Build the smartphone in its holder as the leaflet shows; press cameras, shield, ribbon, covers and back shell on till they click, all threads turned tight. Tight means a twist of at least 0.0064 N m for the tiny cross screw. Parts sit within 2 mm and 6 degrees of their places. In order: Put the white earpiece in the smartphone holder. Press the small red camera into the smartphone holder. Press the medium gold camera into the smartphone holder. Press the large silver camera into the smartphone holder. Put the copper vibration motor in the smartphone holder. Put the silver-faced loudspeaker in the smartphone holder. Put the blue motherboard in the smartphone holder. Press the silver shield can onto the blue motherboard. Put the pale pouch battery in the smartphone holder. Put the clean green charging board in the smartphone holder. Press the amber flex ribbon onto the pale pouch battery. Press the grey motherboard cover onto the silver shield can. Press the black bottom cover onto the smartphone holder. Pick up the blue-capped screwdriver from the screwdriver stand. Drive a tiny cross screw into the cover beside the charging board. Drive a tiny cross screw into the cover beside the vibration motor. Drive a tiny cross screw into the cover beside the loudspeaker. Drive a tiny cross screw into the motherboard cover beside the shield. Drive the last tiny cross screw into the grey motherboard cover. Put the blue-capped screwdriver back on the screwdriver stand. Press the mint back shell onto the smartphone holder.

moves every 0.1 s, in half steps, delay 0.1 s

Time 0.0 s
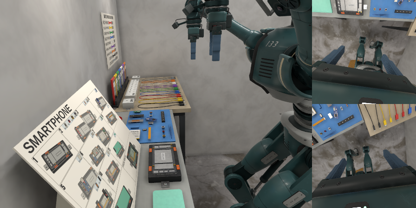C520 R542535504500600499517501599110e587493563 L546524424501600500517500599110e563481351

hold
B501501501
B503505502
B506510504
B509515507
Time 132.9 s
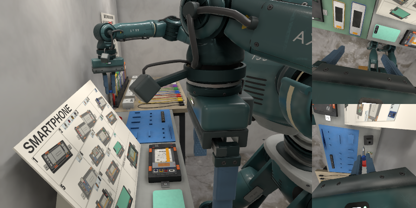C520 R456557447497600499411497455013e518502492 L517549314501600500499500600110e566515260

R563512538499412497500e545512557
R562512540499412497500e545516553
R561512539501412498500
R562512540501412498500
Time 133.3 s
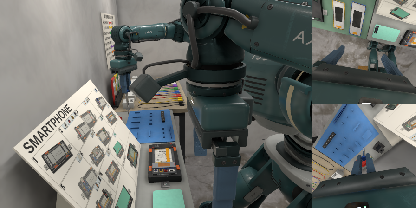C520 R468559454499600498451498413013e528505505 L517549314501600500499500600110e566515260

R562510540500412500500
R561512539500412500500
R561512539501410498500
R562512540501410498500
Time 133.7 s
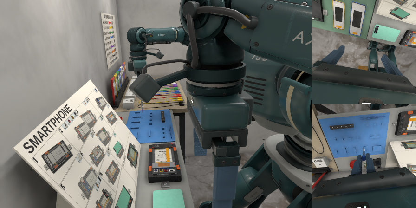C520 R482562463500600498516498401013e540511515 L517549314501600500499500600110e566515260

R563512538502412501500e562522533
R562514537502412501500
R557520537501416498500
R550528533501428498500
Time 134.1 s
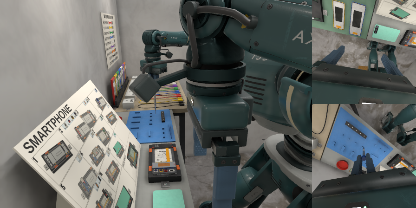C520 R497565473500600499580499440013e553517523 L517549314501600500499500600110e566515260

R529530517500458500500
R509528505500486500500
R500518500
R500506500
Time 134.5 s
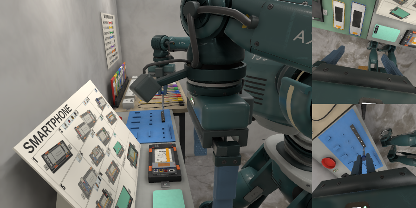C520 R504571477501600500596499471013e561523526 L517549314501600500499500600110e566515260

hold
hold
R498508499
R496514500
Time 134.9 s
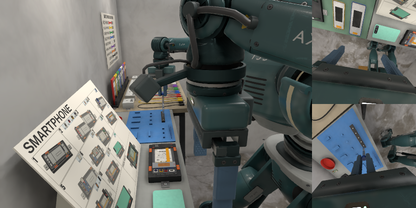C520 R504572477501600500596499471013e561523526 L517549314501600500499500600110e566515260

R497512501
R498508499
hold
hold
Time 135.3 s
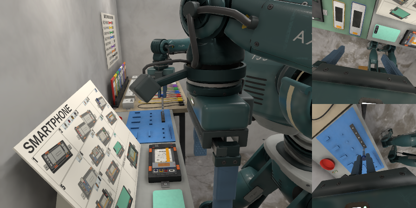C520 R504574477501600500596499471013e561523526 L517549314501600500499500600110e566515260

hold
R502492501
R502476497498494499500
R502464478498468499500
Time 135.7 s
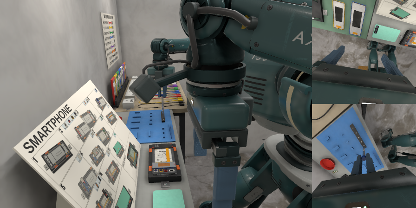C520 R504572477501600500596499472013e561523526 L517549314501600500499500600110e566515260

R503466460500440500500
R506480448500422500500e466472487
R505494440500412500500e459472483
R504498439500410500500
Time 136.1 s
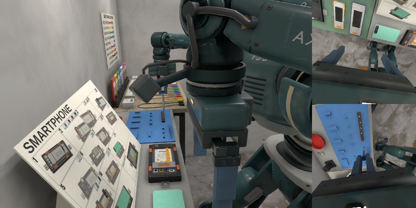C520 R504567469501600499599499511013e556519524 L517549314501600500499500600110e566515260

R504500442498412499500
R505500440497410501500
R505500440497410501500
R504498439500410500500e450480470
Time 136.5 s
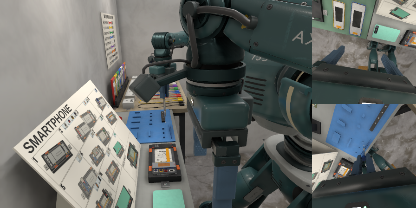C520 R506567454501600499563500578013e546515519 L517549314501600500499500600110e566515260

R504500439500410500500e449478465
R504500439499410502500e452484464
R505500440497410501500e454490463
R505500440498410499500e454490461
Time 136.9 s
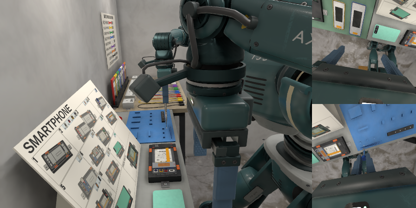C520 R506567440501600500498500600013e534511512 L517549314501600500499500600110e566515260

R503498441500410500500e451494457
R503498441500410500500e452496455
R505500440498410499500e456496453
R505500440498412499500e459496452
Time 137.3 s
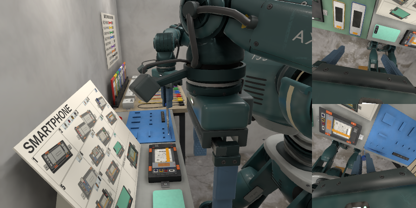C520 R507566427502600500434501575013e524509502 L517549314501600500499500600110e566514260

R504500446499418502500
R502506462499440502500
R502510478500466500500
R503508490500486500500
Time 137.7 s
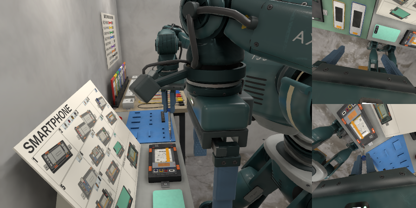C520 R508567417501600500406501535013e516509493 L517549314501600500499500600110e566514260

R505506499
R506504501
hold
hold
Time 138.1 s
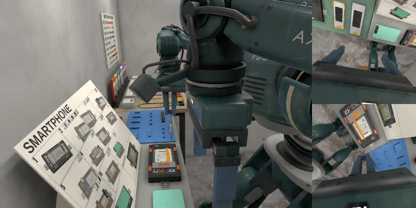C520 R509568416501600500404501529013e515510492 L517549314501600500499500600110e566515260

hold
R496498500
R494498499
hold
R502502501
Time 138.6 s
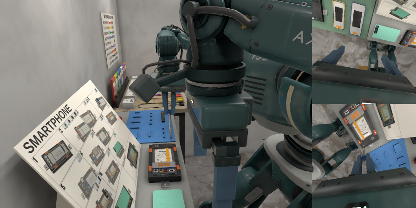C520 R509568416501600500404501529013e515510491 L517549314501600500499500600110e566515260

hold
R503502499
R501504498
R500504500
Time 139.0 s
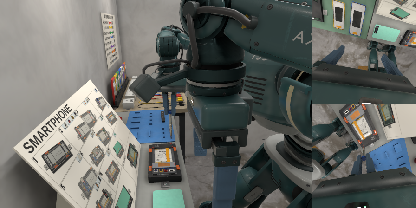C520 R509568416501600500404501529013e515510491 L517549314501600500499500600110e566515260

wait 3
R500502500
R500504500
hold
hold
R502506501
R502510501500508500500
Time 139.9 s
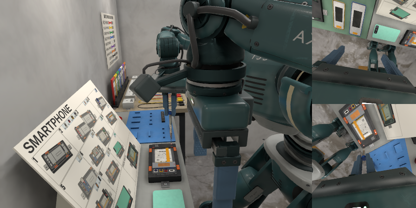C520 R509569416501600500404501529013e515511491 L517549314501600500499500600110e566514260

R503510499500550500500e502494501
R501510498501594498500e502486497
R500510500501614498500e502486497
R500510500500618500500e503488499
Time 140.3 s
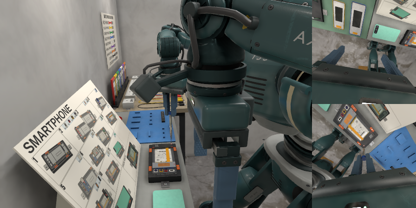C520 R509569416501600500421501561013e515509491 L517549314501600500499500600110e566515260

R502510501500616500500e503490499
R502510501501618498500e504486498
R502510501501618498500e504484498
R502510501501618498500e504484498
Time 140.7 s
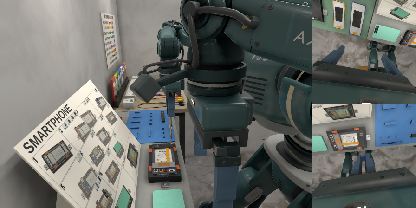C520 R509569416501600499497501600013e516505491 L517549314501600500499500600110e566515260

R502510501501616498500e504484498
R502510501501616498500e505482496
R500510500501616498500
R502510501501618498500
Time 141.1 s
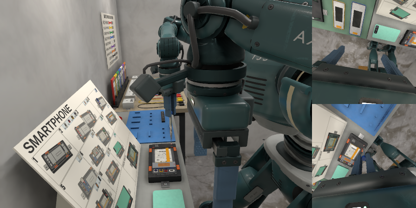C520 R509569416501600499568500573013e517501490 L517549314501600500499500600110e566515260

R501510503500618500500
R501510503500618500500e507478492
R502510501501618498500e506474490
R502510501501618498500e507476488
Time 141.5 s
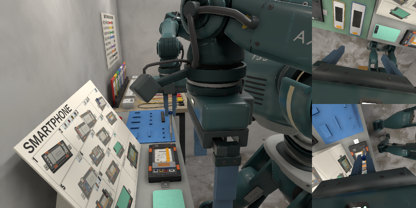C520 R509569416501600499598499482013e519497489 L517549314501600500499500600110e566514260

R502508501501616498500e507478488
R502508501501616498500e507478488
R502508501501618498500e508474486
R502508501501616498500e509474485
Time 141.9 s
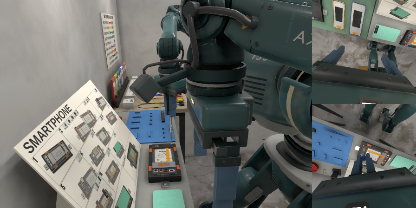C520 R509569416501600499548499412013e521491487 L517549314501600500499500600110e566515260

R502508501501618498500e510472483
R502508501501616498500e511472481
R502508501501616498500e512470479
R502508501501618498500e513470478
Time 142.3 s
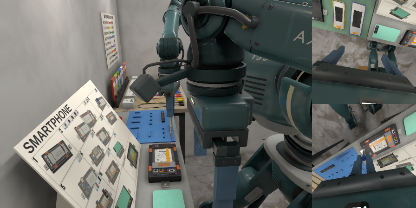C520 R509569416500600499462499407013e524484484 L517549314501600500499500600110e566515260

R501508503501618498500e514468476
R501508503501610498500e515468474
R502504501501568498500
R500498500501524498500
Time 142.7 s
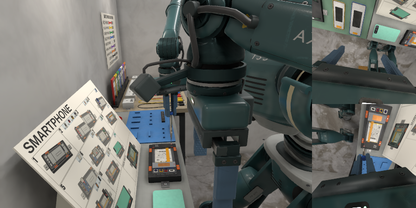C520 R509569416501600499405500469013e528477480 L517549314501600500499500600110e566514260

R500490500
R500484500
hold
hold
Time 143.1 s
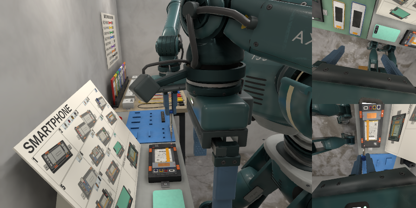C520 R509568416501600499402501479013e529476479 L517549314501600500499500600110e566515260

hold
R500500500500452500500
R500500500500404500500
R497500501500390500500
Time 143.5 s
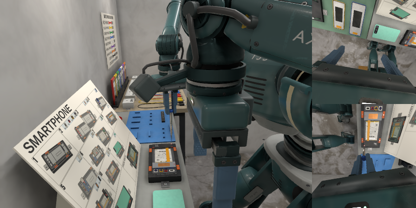C520 R509567416501600499406501465013e528477480 L517549314501600500499500600110e566515260

R498500499499390502500
R500500500499390502500e486530515
R500500500500388500500
R498500499498388499500
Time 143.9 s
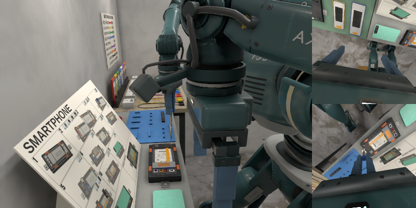C520 R509567416501600500465500406013e524485485 L517549314501600500499500600110e566515260

R498500499498388499500e487526511
R500500500500388500500
R500500500499390502500
R498502499497388501500
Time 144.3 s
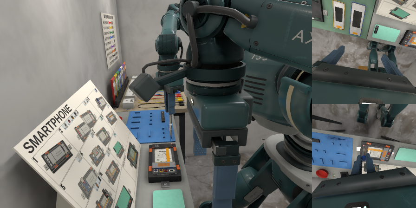C520 R509567416501600500539499408013e521491487 L517548314501600500499500600110e566514260

R500502500500396500500e492520505
R500500500500434500500
hold
hold
